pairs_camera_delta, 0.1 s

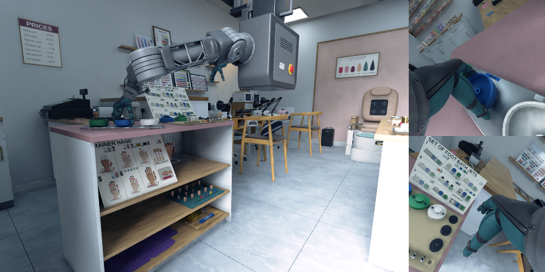R 95 -419 1567, 0 99 15, -76 -9 65, 96, tips 15 -12 123, 21 106 124, 4 106 125, -13 107 122. L -414 -74 1078, -1 99 14, 91 6 -41, 94, tips 15 11 123, 24 -100 126, 6 -96 127, -11 -43 55. Base. Camera 916, 0 -99 -15

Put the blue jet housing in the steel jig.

R: position x=+1 y=+0 z=+0 | L: position x=+2 y=+1 z=+0 rotation rx=-0.2 ry=+0.1 rz=-0.2 grip=+2 thumb thumb_x=+0 thumb_y=+1 thumb_z=+0 index index_x=+0 index_y=-5 index_z=-2 middle middle_x=+0 middle_y=-10 middle_z=-1 ring ring_x=+1 ring_y=+2 ring_z=+7 | base forward=+0 left=+0 turn_left=+0.0
